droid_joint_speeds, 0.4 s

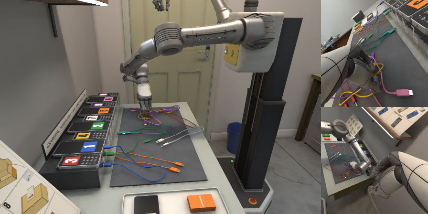R joints -25 136 63 114 142 -55 12, 478 -168 519, -12 12 -99, 72 69 0, 23, tips 15 31 134, 25 70 135, 6 71 135, -11 71 131. L joints 84 30 -104 70 -92 97 -17, 593 168 24, -1 5 -100, 28 -96 -5, 5, tips 17 -35 122, 19 -66 124, 7 -47 80, -11 -44 71. Torso joints 770. Base. Camera 516 1117 487, -1 -91 -41, -100 1 0

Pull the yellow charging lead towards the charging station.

[0.00, 0.00, 0.00, 0.00, 0.00, 0.00, 0.00, 0.77, 0.000, 0.000, 0.000, 0.000, 0.000, 0.000, 0.000, 0.000, 0.000, 0.000, 0.000, 0.000, -0.01, 0.00, 0.00, 0.00, 0.00, -0.01, 0.00, 0.95, 0.000, 0.000, 0.000, 0.000, 0.000, 0.000, 0.000, 0.000, 0.000, 0.000, 0.000, 0.000, 0.000, 0.000, 0.000, 0.000]
